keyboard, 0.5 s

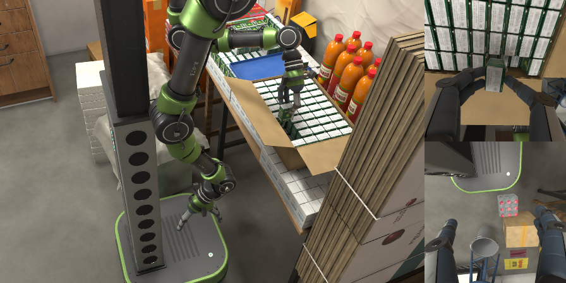R 20 1276 817, 0 100 0, 95 0 33, 126, tips 0 -75 146, 12 74 147, -12 74 147. L 309 943 1080, 1 100 -4, 34 -4 -94, 29, tips 0 23 145, 12 -23 147, -12 -23 146. Base. Camera 1976, 4 72 69, 100 -5 0

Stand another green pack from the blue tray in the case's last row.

L> d1 f24 s4 i6 j1 x14
